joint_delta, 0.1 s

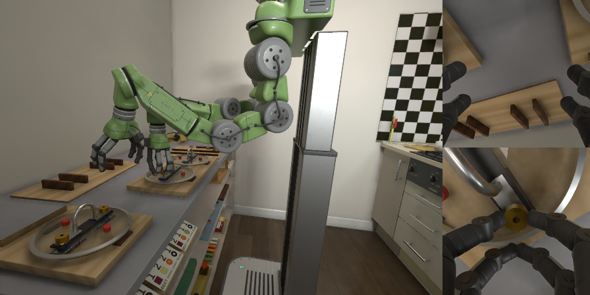R joints -46 21 59 20 42 -123 -59, 457 191 74, 0 0 -100, -84 54 0, 17, tips 19 -16 146, 18 17 146, -18 5 146, -18 -5 146. L joints 26 -11 68 70 74 -145 -73, 518 337 150, 32 -13 -94, 39 92 0, 96, tips 18 56 146, 18 -56 146, -18 -55 147, -18 56 147. Torso joints 700. Base. Camera 71 898 344, 20 -96 -22, -98 -21 3

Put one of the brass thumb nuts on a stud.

R500499494503495508495485t500516493i500477490m500478487r500523487 L500500500500500500500501t500500500i500500500m500500500r500500500
